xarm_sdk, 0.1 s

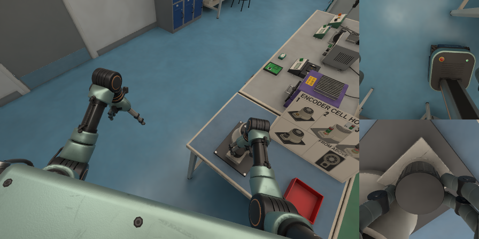R 514 -205 884, 0 0 -100, -38 93 0, 48, tips 0 -33 145, 12 32 147, -12 31 146. L 459 346 1060, 0 0 -100, 0 -100 0, 126, tips 0 75 145, 12 -74 147, -12 -74 147. Base. Camera 123 18 1664, 54 13 -83, 24 -97 0
right.set_servo_cartesian([513.7, -205.2, 884.3, -179.8, -0.1, -157.9])
right.set_gripper_position(321)
right.move_thumb(0.0, -33.0, 145.4)
right.move_index(11.5, 32.0, 146.7)
right.move_middle(-11.5, 31.5, 146.4)
left.set_servo_cartesian([458.8, 345.6, 1059.9, 179.8, -0.2, 0.0])
left.set_gripper_position(850)
left.move_thumb(0.0, 75.1, 145.4)
left.move_index(11.5, -74.1, 146.5)
left.move_middle(-11.5, -74.1, 146.5)
base.move(0.0, 0.0, 0.0)

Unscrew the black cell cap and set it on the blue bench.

right.set_servo_cartesian([512.7, -205.3, 884.2, -179.8, -0.2, -165.9])
right.set_gripper_position(350)
right.move_thumb(0.0, -34.2, 145.2)
right.move_index(11.5, 35.0, 146.7)
right.move_middle(-11.5, 34.4, 146.4)
left.set_servo_cartesian([458.8, 345.6, 1059.8, 179.8, -0.2, 0.0])
base.move(0.1, 0.0, 0.0)
